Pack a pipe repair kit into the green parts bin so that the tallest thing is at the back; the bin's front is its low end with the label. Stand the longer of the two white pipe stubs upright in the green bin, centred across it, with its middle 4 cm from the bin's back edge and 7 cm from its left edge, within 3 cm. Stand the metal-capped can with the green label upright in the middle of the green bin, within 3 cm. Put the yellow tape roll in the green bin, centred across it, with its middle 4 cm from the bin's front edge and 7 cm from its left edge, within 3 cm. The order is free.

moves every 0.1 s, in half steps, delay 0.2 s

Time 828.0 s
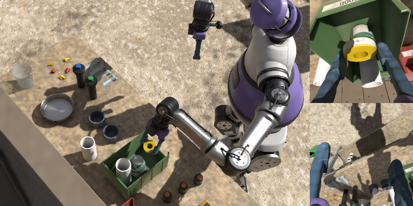C556 R547859565500600500495500400100e567818642 L498905468470591472567500426051e578871437

L500572500
L500570500
L500562500
L500550500
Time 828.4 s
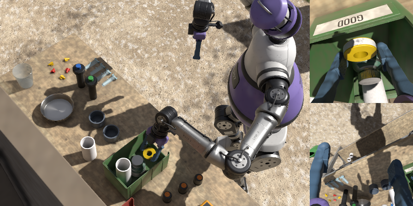C556 R547859565500600500495500400100e567818642 L498921468470591472567500426051e579876437

L500536500
L499524502
L500512500
L500508500
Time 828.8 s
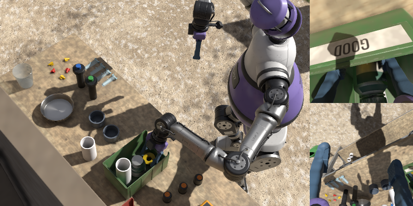C556 R547859565500600500495500400100e567818642 L497930468470591473567500426051e579879437

hold
hold
hold
L500502500502500501520
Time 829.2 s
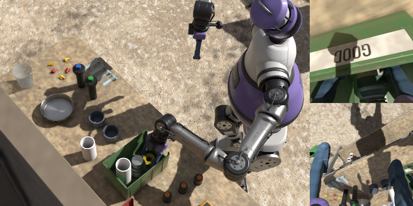C556 R547859565500600500495500400100e567818642 L498931468470591472567500426051e579879437

hold
hold
hold
hold
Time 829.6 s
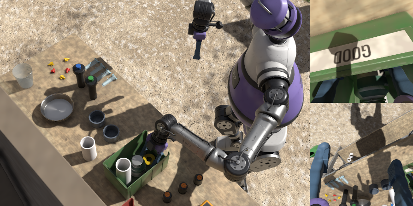C556 R547859565500600500495500400100e567818642 L498931468469591473567501426072e580879437

hold
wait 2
L500490500
L500478500
L500458500
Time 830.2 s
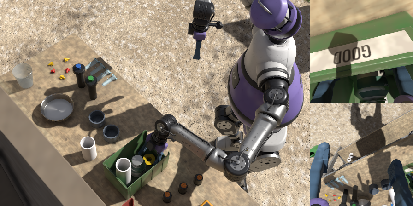C556 R547859565500600500495500400100e567818642 L498930468469591473567501426071e580879437

L501442503
L507424508e496472500
L514412515e496468500
L522408522e491470504
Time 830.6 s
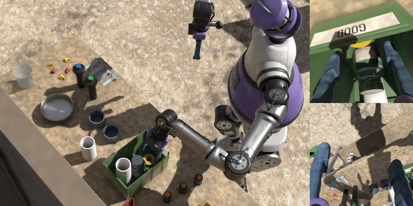C556 R547859565500600500495500400100e567818642 L498917469469591473567501426071e579875436

L530410528498500499529e491470504
L538414535
L540420539
L535432536
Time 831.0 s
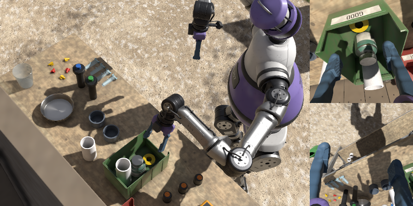C556 R547859565500600500495500400100e567818642 L505897475469591473567500426074e578869437

L526448526e495468504
L518466517e498466503
L512478511e502474501
L505490507
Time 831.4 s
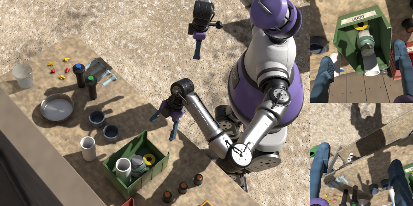C556 R547859565500600500495500400100e567818642 L511885481469591472567500426100e576862438

hold
L500500500
hold
hold
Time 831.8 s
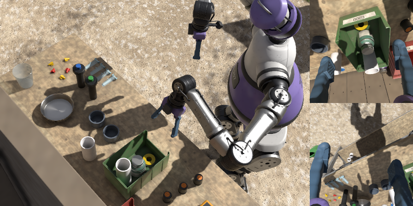C556 R547859565500600500495500400100e567818642 L512883482469591472567500426100e576860439

hold
hold
hold
hold
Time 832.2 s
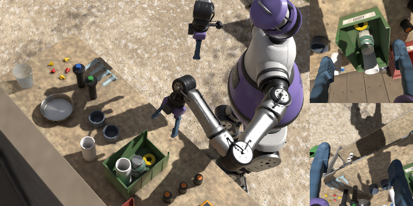C556 R547859565500600500495500400100e567818642 L512883482470591472567500426100e576860439

hold
hold
hold
hold
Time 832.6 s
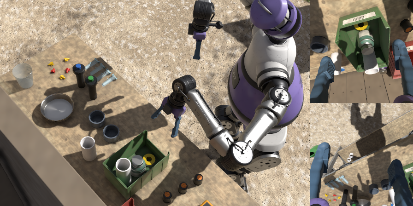C556 R547859565500600500495500400100e567818642 L512883482470591472567500426100e576860439

done
